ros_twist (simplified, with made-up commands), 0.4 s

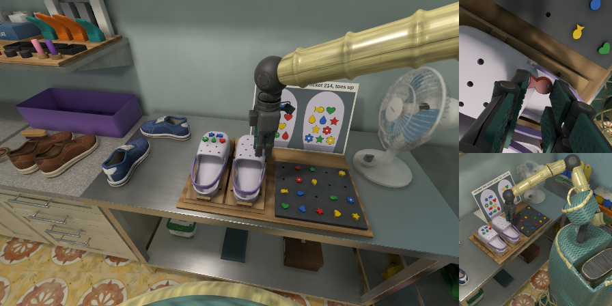R 623 127 191, 0 -1 -100, -90 -44 0, 24. Base. Camera 127 32 615, 68 29 -67, 39 -92 0

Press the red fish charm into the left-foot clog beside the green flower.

twist: {linear: {x: -0.031, y: 0.225, z: 0.011}, angular: {x: -0.01, y: 0.00, z: 1.53}}
gripper: {position: 0.018}
cmd_vel: {linear: {x: 0.000, y: 0.000}, angular: {z: 0.000}}
